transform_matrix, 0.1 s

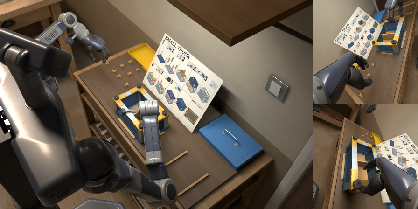R 415 66 140, 0 0 -100, 49 87 0, 50, tips 12 15 124, 24 80 125, 7 80 125, -10 40 66, -21 39 60. L 416 453 220, 0 -1 -100, -76 65 0, 34, tips 15 -22 124, 24 -72 126, 6 -71 125, -10 -40 66, -22 -39 60. Base. Camera -33 -646 1222, 38 53 -76, 81 -59 0
right matrix: -0.872 0.490 0.001 0.415 0.490 0.872 0.002 0.066 0.000 0.003 -1.000 0.140; gripper: 0.050; thumb: 0.012 0.015 0.124; index: 0.024 0.080 0.125; middle: 0.007 0.080 0.125; ring: -0.010 0.040 0.066; little: -0.021 0.039 0.060
left matrix: -0.651 -0.759 -0.005 0.416 -0.759 0.651 -0.005 0.453 0.007 0.000 -1.000 0.220; gripper: 0.034; thumb: 0.015 -0.022 0.124; index: 0.024 -0.072 0.126; middle: 0.006 -0.071 0.125; ring: -0.010 -0.040 0.066; little: -0.022 -0.039 0.060
base: 0.000 0.000 0.000

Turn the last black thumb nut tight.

right matrix: -0.884 0.467 0.000 0.402 0.467 0.884 0.001 0.067 0.001 0.001 -1.000 0.140; gripper: 0.053; thumb: 0.016 0.012 0.124; index: 0.024 0.081 0.125; middle: 0.007 0.081 0.125; little: -0.022 0.039 0.059
left matrix: -0.651 -0.759 -0.005 0.416 -0.759 0.651 -0.006 0.453 0.008 0.000 -1.000 0.220; gripper: 0.035; thumb: 0.016 -0.022 0.124; index: 0.024 -0.072 0.125; little: -0.021 -0.039 0.060
